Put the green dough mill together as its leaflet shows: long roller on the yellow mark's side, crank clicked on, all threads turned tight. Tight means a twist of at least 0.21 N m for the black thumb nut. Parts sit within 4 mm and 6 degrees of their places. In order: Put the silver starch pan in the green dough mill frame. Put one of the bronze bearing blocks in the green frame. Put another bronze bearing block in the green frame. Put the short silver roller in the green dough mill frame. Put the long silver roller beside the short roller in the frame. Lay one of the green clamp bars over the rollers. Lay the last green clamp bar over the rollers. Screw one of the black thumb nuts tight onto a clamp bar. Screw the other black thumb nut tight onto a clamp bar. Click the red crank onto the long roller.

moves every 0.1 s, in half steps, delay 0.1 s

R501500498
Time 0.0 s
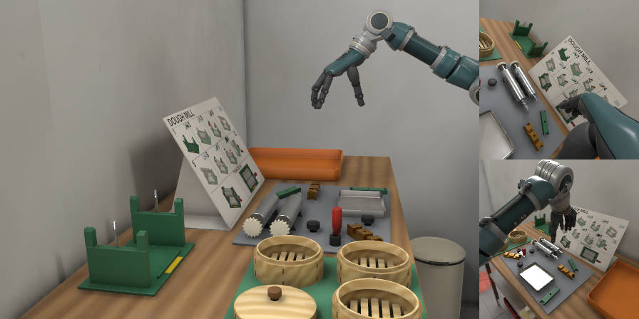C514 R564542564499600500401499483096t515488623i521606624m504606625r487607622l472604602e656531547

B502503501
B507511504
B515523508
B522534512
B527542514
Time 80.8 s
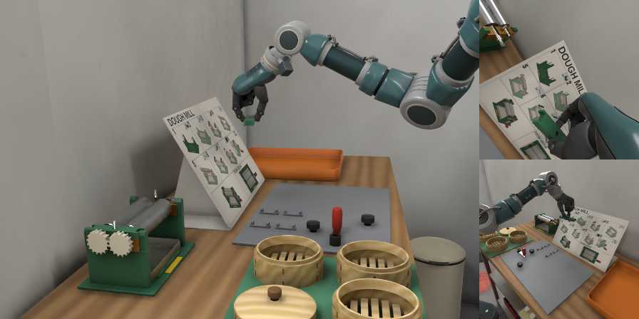C514 R503546543501593538400499504009t515530624i515564625m507545563r490542556l478541551e598533501

R444488434497464501500
R442486433499464502500
R441486435499462502500
R441486435500462500500
R444486434500464500500
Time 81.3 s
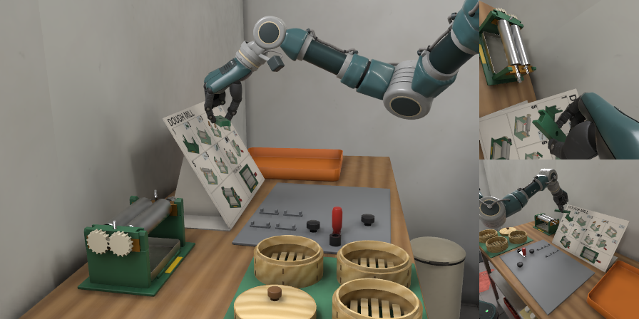C514 R486543525488593535405499469009t515530624i515564625m507545563r490542556l478541551e589527503

R445488436499464502500
R446492439499462502500
R450496441499462502500
R454502447497464501500
R458512451497464501500
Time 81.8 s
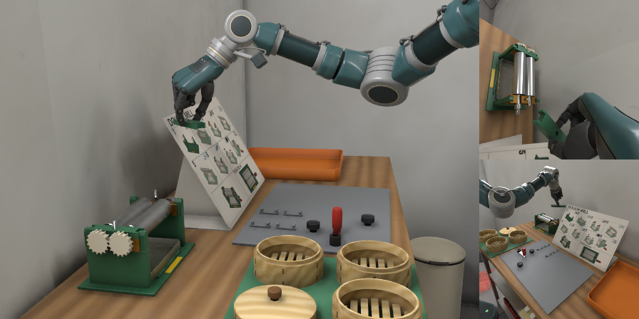C514 R470541508476593530421500438009t515530624i515564625m507545563r490542556l478541551e576520503

R463520455499462502500
R468528459499462502500
R472534466500464500500
R478544471500464500500
R482552477500462500500
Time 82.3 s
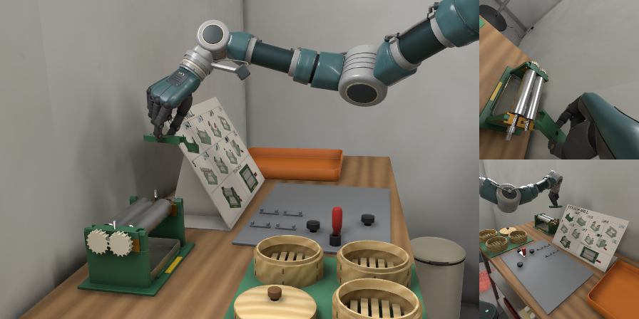C514 R459548496468593519447499415009t515530624i515564625m507545563r490542556l478541551e563519496

R487560481500462500500
R491566485499468502500
R497572488499478502500
R501558492502488501500
R504528495
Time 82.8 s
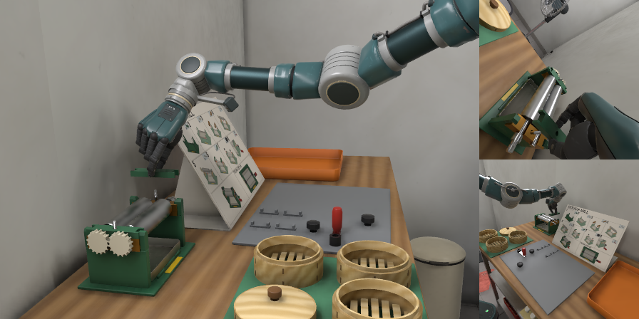C514 R454565492463593508475499403009t515530624i515564625m507545563r490542556l478541551e552519486

hold
R505496498500500500500
hold
hold
R506502496501498503500
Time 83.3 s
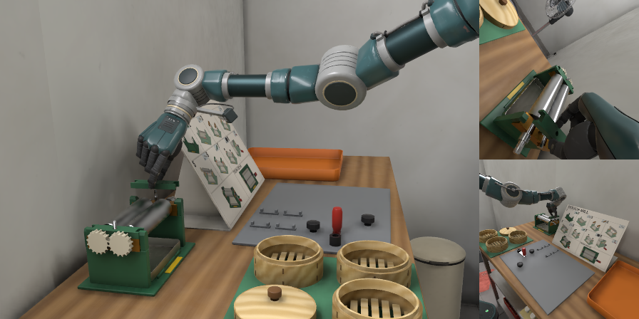C514 R454570491463593508477499403009t515530624i515564625m507545563r490542556l478541551e551519485

R506510496
R505518498501498503500
R505522498
R506522496
R505520498t501515495i502486495r500501500
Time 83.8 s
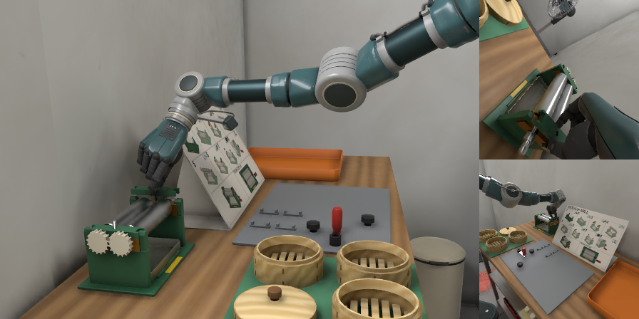C514 R454574491462592508478500402009t515530624i515564625m507545563r490542556l478541551e551520484

R505512498t500505499i501495499r500501500
R506504496t500499500i500501500r500499500
Rt500499500r500499500
Rt500499500i500502500
Rt500499499i500503500
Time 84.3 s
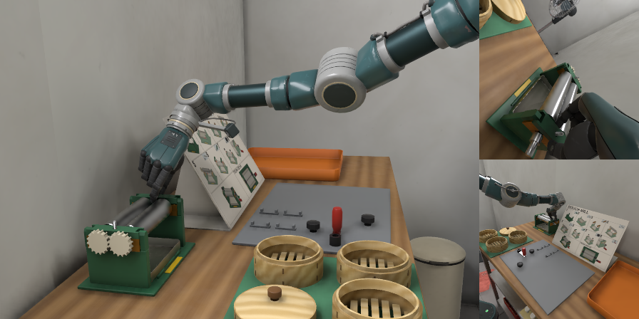C514 R454577491461592508478499402012t515528624i516564625m507545563r490542556l478541551e550520482

R503500497t500497499i500506500
Rt500497500
Ri499507501
R506494496
R511468496i499506501
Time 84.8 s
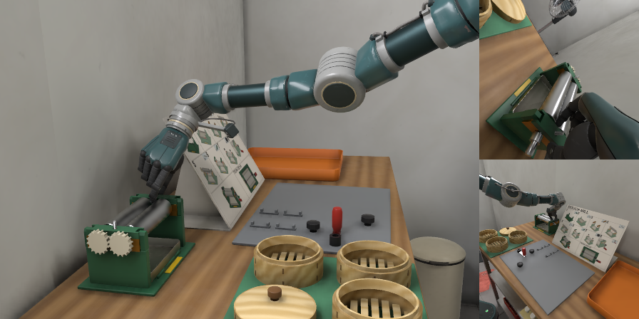C514 R454577491461592508478500402017t514524624i516567624m507545563r490542556l478541551e549520482

R516434494
R515406496t500499500i500498500m500499505r500500503l500500503
R511402496m500498507r500499504l500499503
R505436498m500498507r500499507l500498506
R503478497m499500506
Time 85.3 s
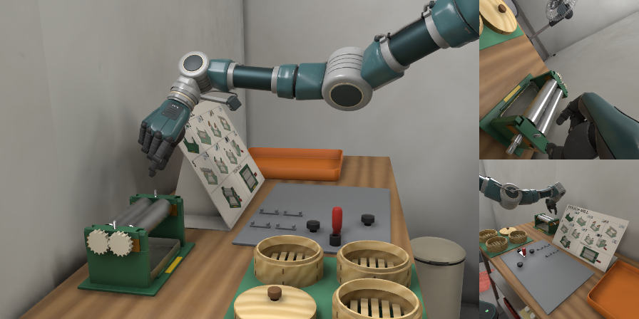C514 R456560491461592509478500402018t514524624i515571625m507543567r490541559l478541553e555520489

Rt501500500r500499504l500500503
Rr500500502l501500502
hold
Rt500496501i500505501m500500505
Rt500486502i500515502m499504522r500500501
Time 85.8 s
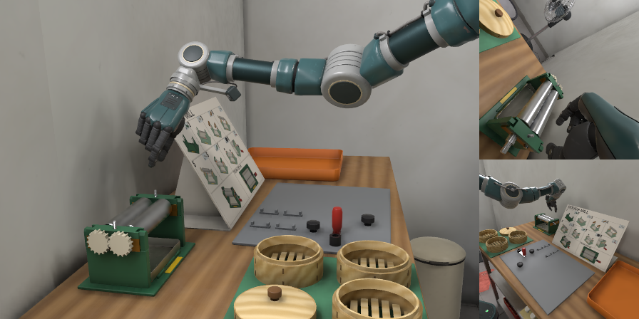C514 R456557491462592508478500402019t515523624i515570625m506543573r490540565l479539559e555519489

Rt500474501i503526501m499525543
Rt500471498i507527498m499549543
Rt500479496i505518497m501556526l500500501
Rt500489497i505509498m501535507
Rm501518501
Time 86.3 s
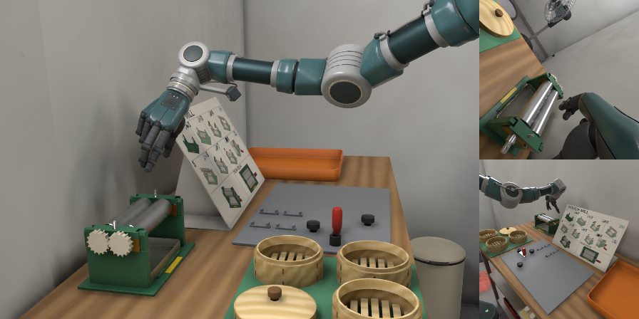C514 R456557491462592508478500402094t515490624i521604625m505596625r490540566l479539560e555519489

Rm501507500
hold
hold
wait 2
R531500503499516497500t500510502i500496501m500495500
R562502508498530495500t500516502i500490501m500490500
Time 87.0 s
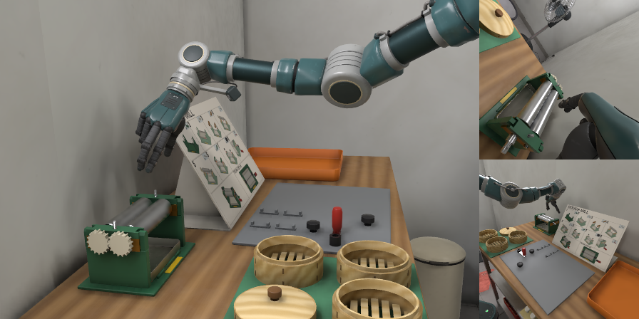C514 R456557491462592508478500402096t515488623i523606624m507606625r490540566l479539560e555519489

R578504511498536495500t500516501i500488501m500488500
R577504510498536495500t500511500i500489500m500488500
R571506507496536494500t500510500i500489500m500488500
R568506508495538496500i500489500m500488500
R571508507495538496500t500507500i500489500m500488500
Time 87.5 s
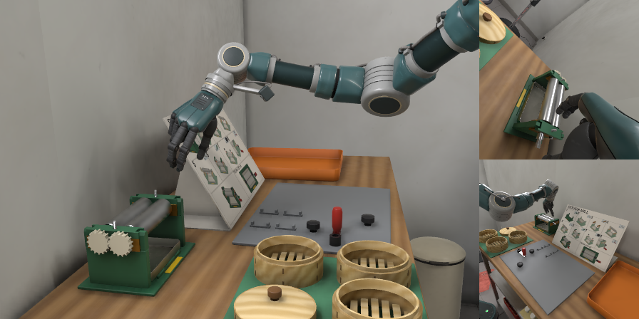C514 R474559494471594517449499414066t515508625i523589626m506589625r490540566l479539560e578526500

R575508509496536494500i500496500m500495500
R574506511496536494500i500495500m500495500
R571506512495536496500t500503500
R572508510495536496500t500501500i500499500m500499500
R572508510495536496500t500509499i500495499m500495499r500500498l500500498
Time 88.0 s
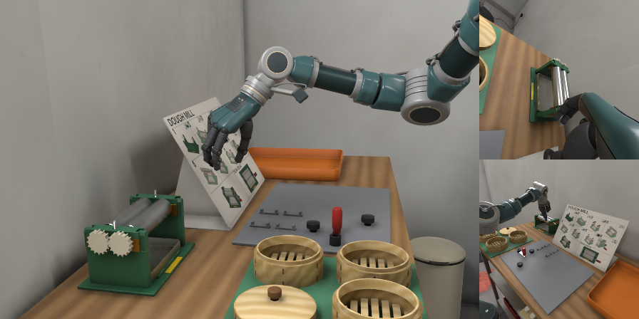C514 R494561497481596521422498437047t515515625i523577626m506577625r490540566l479539560e599532502

R572506510495536496500t500502500i500498500m500499500r499500500l500500499
R571506512495536496500i501500500l500499500
R571508512495536496500t500497500i500502500r500500501l500500501
R572508510495536498500i500501500m500501500
R572506510495536498500
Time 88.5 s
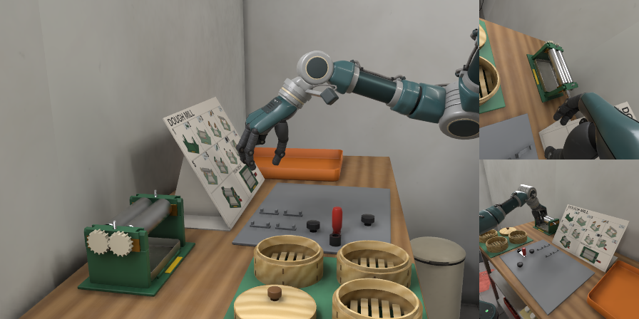C514 R513564501492598520406499467043t515518624i524576625m506576625r490540566l478539559e618539496

R571508512495536498500
R569508511494536499500
R569508511494536499500
R571508512494536499500
R571508512494536499500
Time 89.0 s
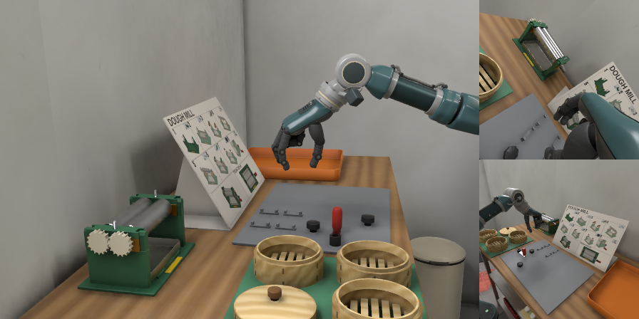C514 R533566504498599516400498501044t515517624i524576625m506576625r490540566l478539560e634544484

R570508509494536499500e542514444
R570508509494536499500
R569508511496536500500
R567510512495538502500
R561516510495538502500
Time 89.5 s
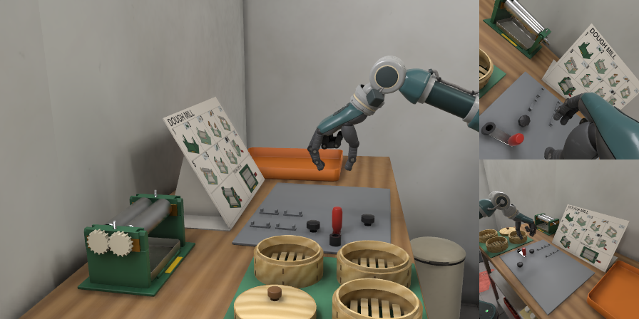C514 R552568508502600509406499534044t515517624i524576625m506576625r490540566l478539560e647547469

R556522507495536502500
R548528506495536502500
R540534504495536502500
R532542506497536503500e512504459
R526550505497536503500e521492477
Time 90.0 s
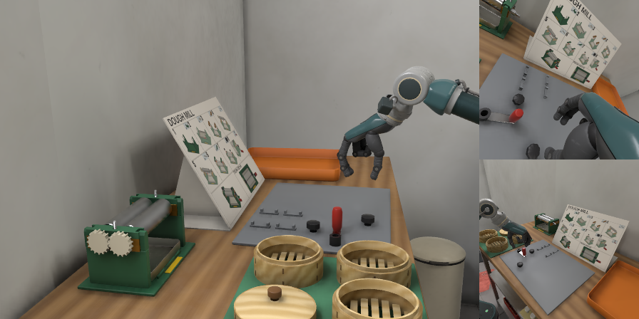C514 R567574510501600503424499564044t515517624i524576625m506576625r490540566l478539560e652550453

R519560502497532503500e521488487
R512564499498524504500e517490492
R505542498499514502500e510496498
hold
R499500497
